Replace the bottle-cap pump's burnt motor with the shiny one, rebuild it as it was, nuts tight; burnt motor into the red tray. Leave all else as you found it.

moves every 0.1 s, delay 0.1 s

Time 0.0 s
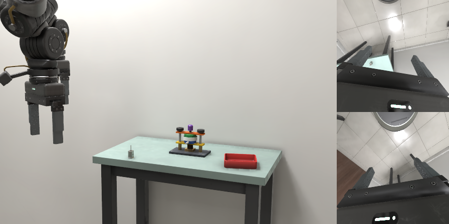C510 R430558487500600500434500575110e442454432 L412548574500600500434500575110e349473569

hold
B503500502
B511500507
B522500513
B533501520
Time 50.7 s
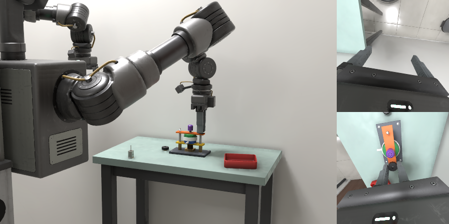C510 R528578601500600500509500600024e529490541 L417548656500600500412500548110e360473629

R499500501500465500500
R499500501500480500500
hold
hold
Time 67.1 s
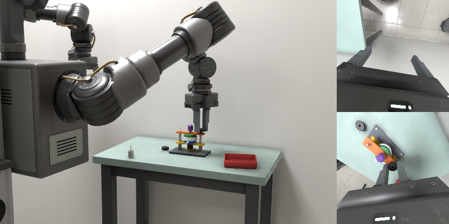C510 R528577601500600499568500574024e529490541 L417548656500600500412500548110e360473629

R499498502500440500500e498496499
R499497501500442500500
R499498501500452500500
R499499501500464500500
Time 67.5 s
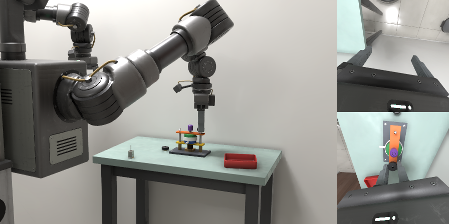C510 R528576601500600500492500600024e528487541 L417548656500600500412500548110e360473629

R500499500500481500500
hold
hold
R499500500
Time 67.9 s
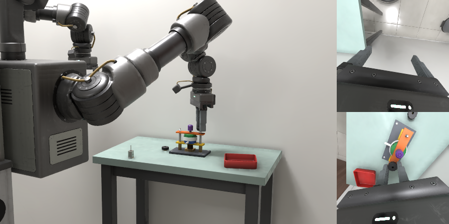C510 R528576602500600500476500597024e527487541 L417548656500600500412500548110e360473629

R499499500
R500494500
R500488500500502501500
R502486499500510501500
R505488498500519500500
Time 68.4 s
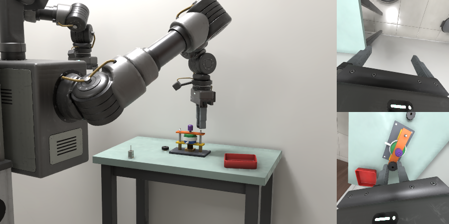C510 R529572601500600500482500598024e527485541 L417548656500600500412500548110e360473629

R509499496500531500500
R511510495500540500500
R513516494500546500500
R514516495500549500500e512516496
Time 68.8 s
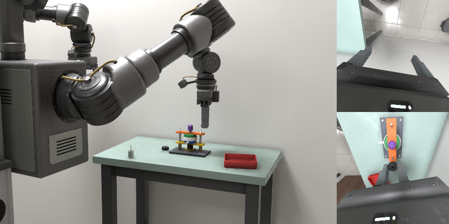C510 R533575600500600500536500593024e531490539 L417548656500600500412500548110e360473629

R514516495500550500500e511515496
R513516495500549499500
R513516494500549499500
R513517494500548500500
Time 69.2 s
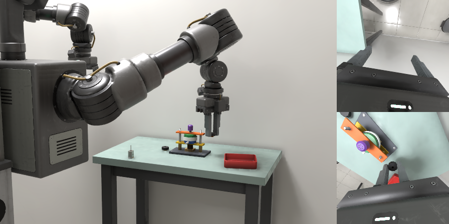C510 R539582597500600500590500544024e536497538 L417548656500600500412500548110e360473629

R511519495501542500500
R509522496500535500500
R506523498500522500500
R503523499500510500500
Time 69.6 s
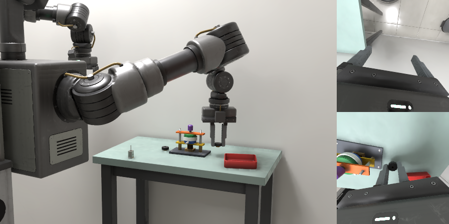C510 R543591596500600500600500495024e540505537 L417548656500600500412500548110e360473629

R500517500
R499510500
R499505500
hold
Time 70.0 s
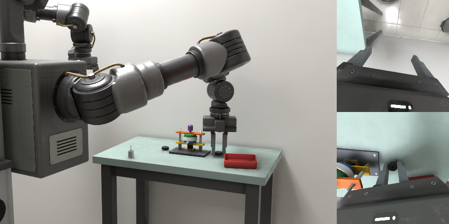C510 R543596595500600500600500492024e541508537 L417548656500600500412500548110e360473629

hold
R500500500500501500511
hold
hold
hold
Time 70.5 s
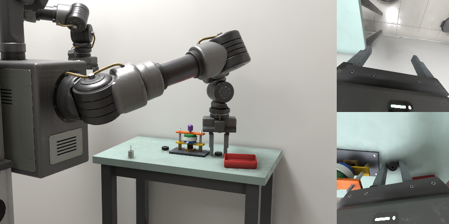C510 R543597595500600500600500491035e541508537 L417548656500600500412500548110e360473629

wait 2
R500493500
R500484500
R500471500
R499461499500501500500e491473496
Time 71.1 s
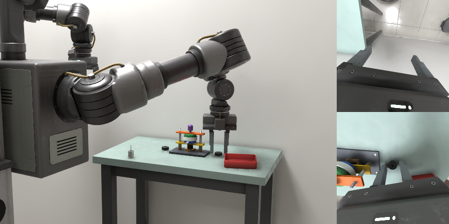C510 R543592595500600500600500491035e540505536 L417548656500600500412500548110e360473629

R496455501500507500500e486466498
R493458502500515500506e485469500
R488470505500528500500e486477503
R483484507500539500510e489486506
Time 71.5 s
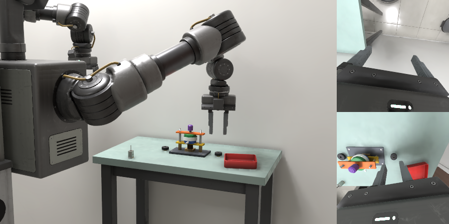C510 R542576596500600501598500481036e535494535 L417548656500600500412500548110e360473629

R480494508499546500500e491492509
R479498509500549500505e494498509
R478501509500549500500e493498509
R479501508500549500505e494499509
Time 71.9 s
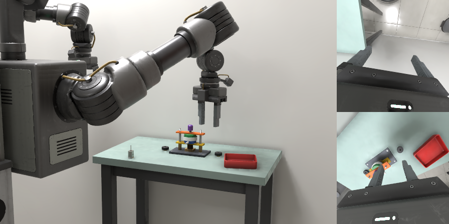C510 R532572600500600500559500419051e531490539 L417548656500600500412500548110e360473629

R479500508500550500500e493497509
R479501509500549501504e493498509
R481503508500544501500e495502509
R484508506500538500500e497505509
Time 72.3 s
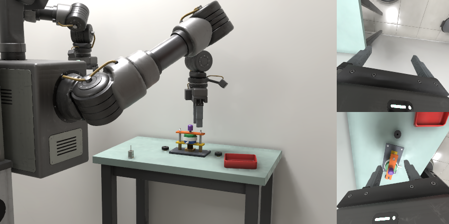C510 R523572604500600500492500400060e528490543 L417548656500600500412500548110e360473629

R490519504500525500500e501510508
R495528503500512500500
R498526501500505500500
R499519500
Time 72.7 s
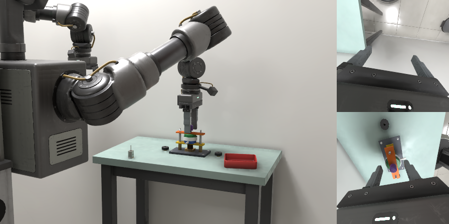C510 R520581605500600500461500408060e529495547 L417548656500600500412500548110e360473629

R500509499
hold
hold
hold
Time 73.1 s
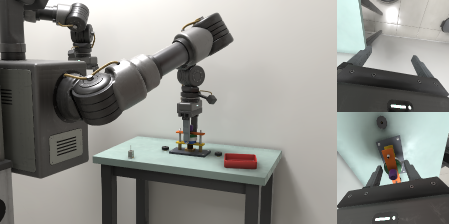C510 R519584605500600500460500408060e530497547 L417548656500600500412500548110e360473629

R500500500500500500484
hold
hold
hold
hold
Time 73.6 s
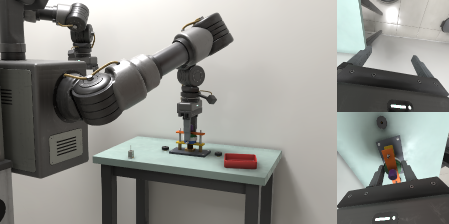C510 R519584605500600500460500408047e530497547 L417548656500600500412500548110e360473629

hold
R500495500500500500495 L503501498500505499500
R500490500 L507502496499513497494
R500485500 L512504493498524493500
R500482499 L517507490498534490490
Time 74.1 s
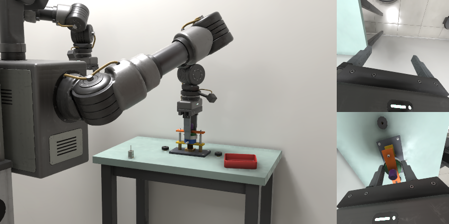C510 R520582605500600500460500408047e529495546 L420549655503600499420503559104e358474630

R499482497 L521508489500541487500e488506507
R499485493 L524508488501544486494e489507507
R499497482 L525508487503545484500e489509509
R498511472 L525508486505544483495e489510509
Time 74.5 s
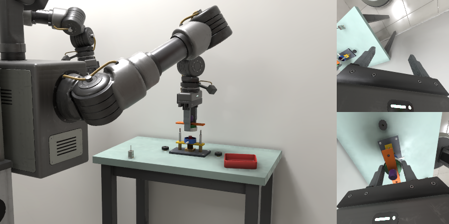C510 R519575603500600500460500408047e530491542 L429553650519598492470514595092e354477634

R497521463 L525508486508544482500
R497525459e522511470 L524508487510544482494
R498526464e518512476 L524507487512543481500
R498527472e514514484 L524508487513542480494
